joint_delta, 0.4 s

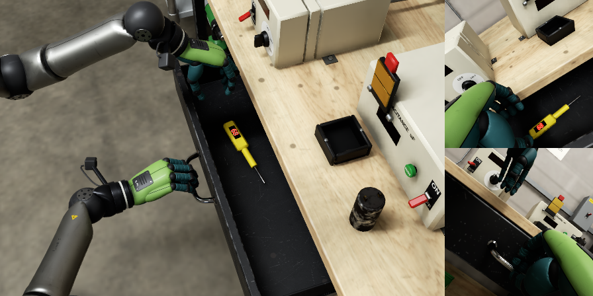R joints 37 -11 -92 61 -50 -58 102, 513 260 803, 65 25 -71, 67 26 70, 6, tips 15 37 124, 21 59 125, 4 57 126, -13 57 122, -28 54 109. L joints 21 35 0 98 33 -78 20, 587 393 932, 7 -14 -99, -98 -22 -3, 42, tips 15 -19 124, 21 -75 125, 4 -75 125, -12 -76 122, -28 -77 110. Camera 604 -295 1727, -1 56 -83, 100 -5 -4

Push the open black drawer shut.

R499500500500500499501494t500503499i500499500m500499500r500500500l500500500 L472504515523500516501501t500500500i500500500m500500500l500500500
